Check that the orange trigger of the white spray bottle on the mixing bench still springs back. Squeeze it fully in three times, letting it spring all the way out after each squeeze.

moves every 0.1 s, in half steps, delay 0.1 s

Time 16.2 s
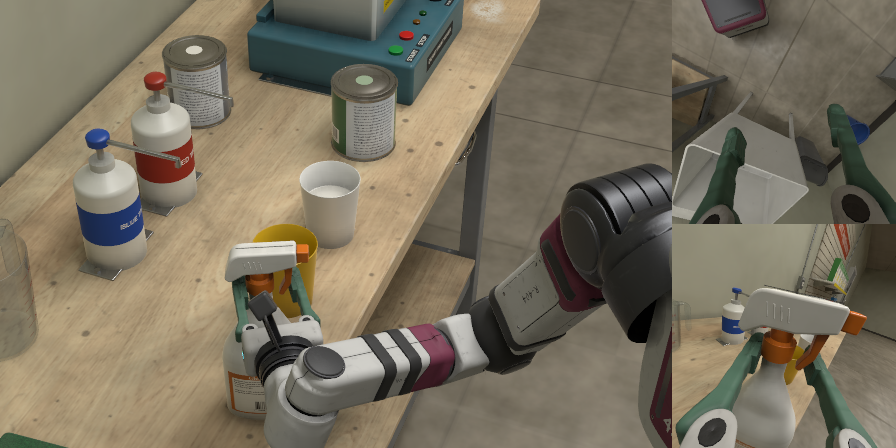C540 R478722495479500598598500521047e545720470 L490730296500600500538500408100e544694319

R502498499500500500539
hold
hold
hold
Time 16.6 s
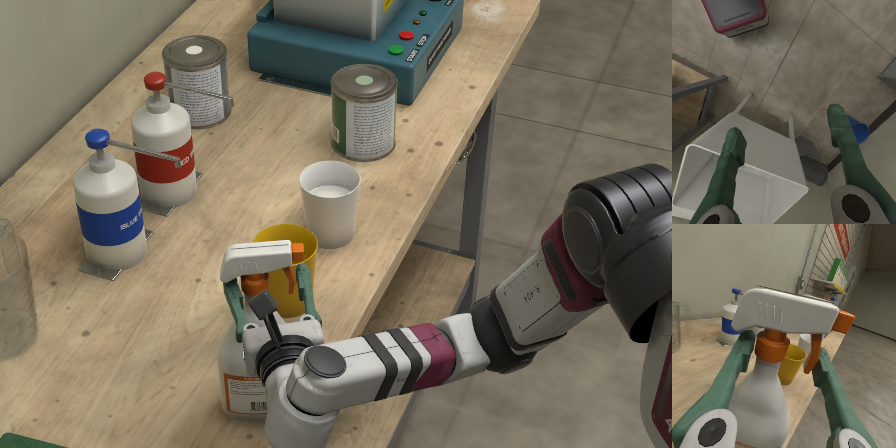C540 R478722495479500598598500521074e545720470 L491730295500600500538500408100e544694319

hold
hold
R504500495500500500508
R510500486
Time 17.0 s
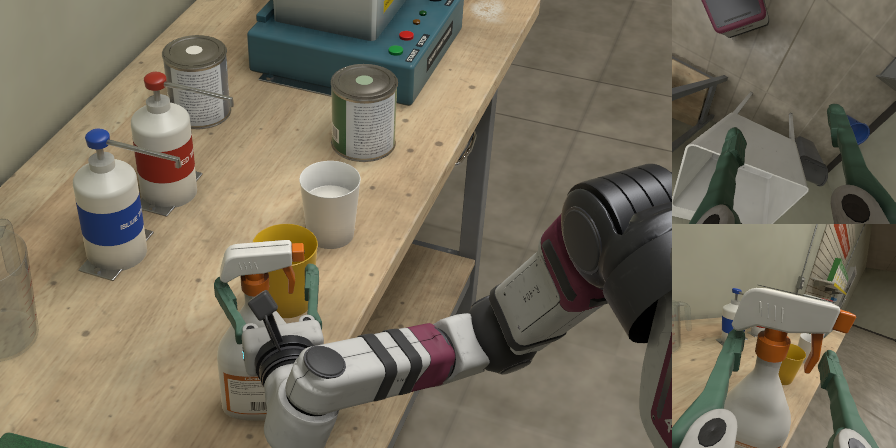C540 R478722495479500598598500521092e545720470 L491730295500600500538500408100e544694319

R513500471
R515498455
R514494441
R515490428
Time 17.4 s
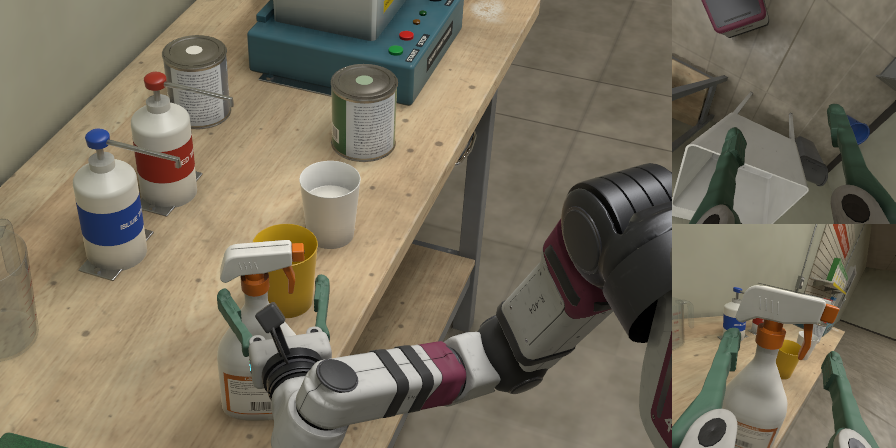C540 R480722489479500598598500521100e548724463 L491730296500600500538500408100e544694320

R517486424
R516482427
R513482439
R511486453
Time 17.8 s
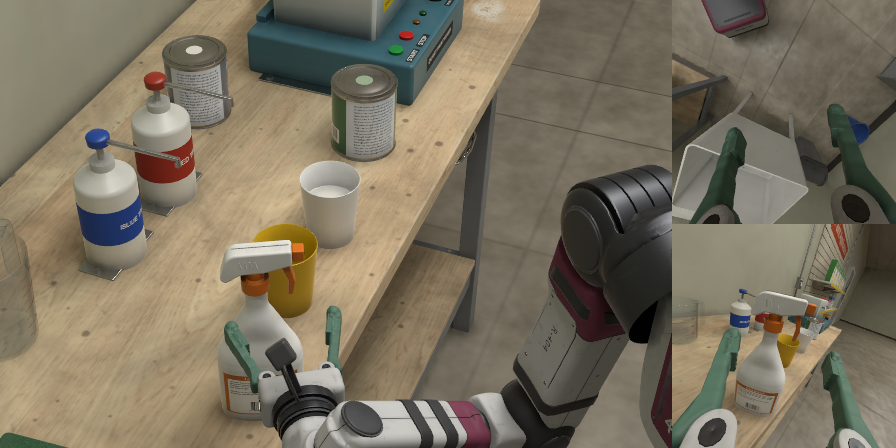C540 R484719473479500598598500521100e552728444 L491730295500600500538500408100e544694320

R506492471
R502496489
hold
hold
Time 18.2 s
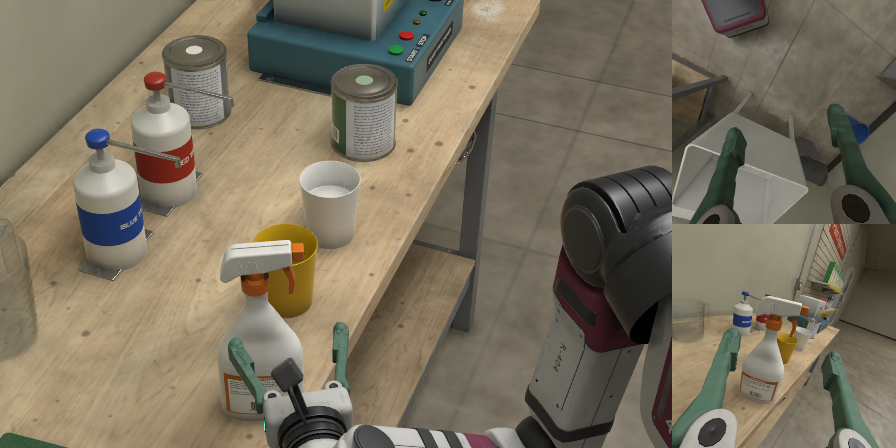C540 R485717465479500598598500521100e554728434 L491730295500600500538500408100e544694320

hold
hold
hold
R501502502
hold
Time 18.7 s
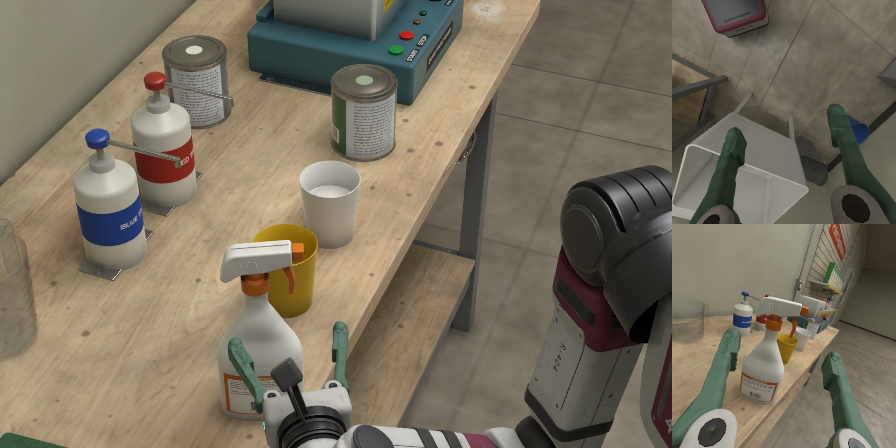C540 R485717465479500598598500521100e554728434 L491730295500600500538500408100e544694320

hold
hold
hold
hold
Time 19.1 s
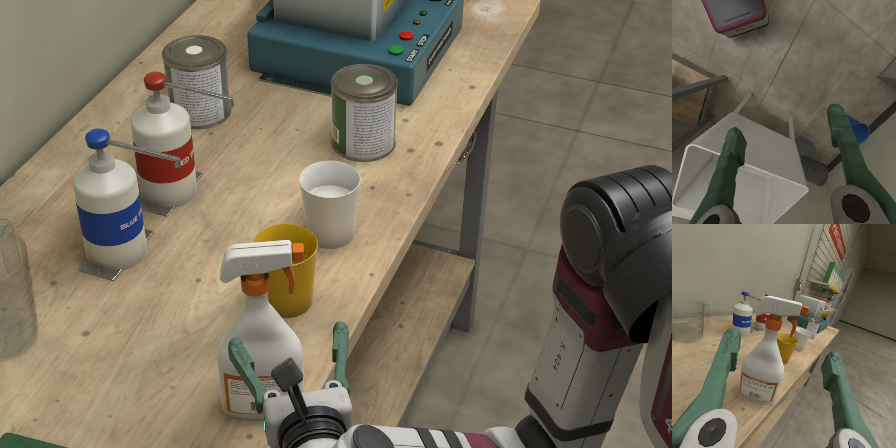C540 R485717466479500598598500521100e554728435 L491730295500600500538500408100e544694319

hold
hold
hold
hold
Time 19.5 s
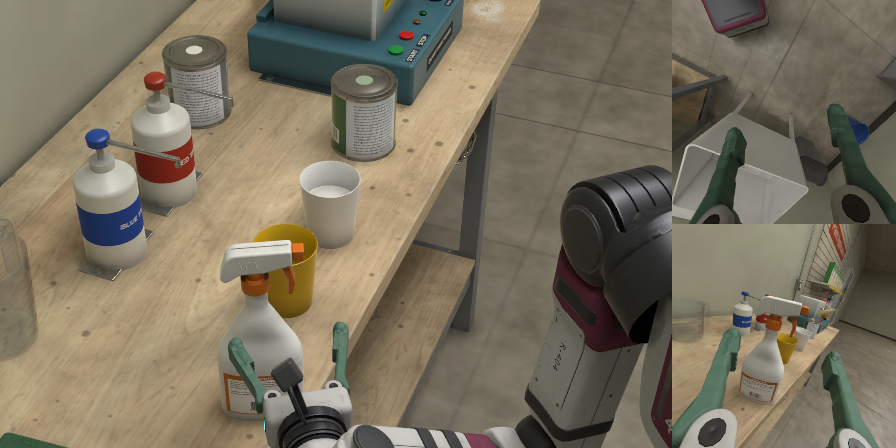C540 R485717466479500598598500521100e554728435 L491730295500600500538500408100e544694319

done
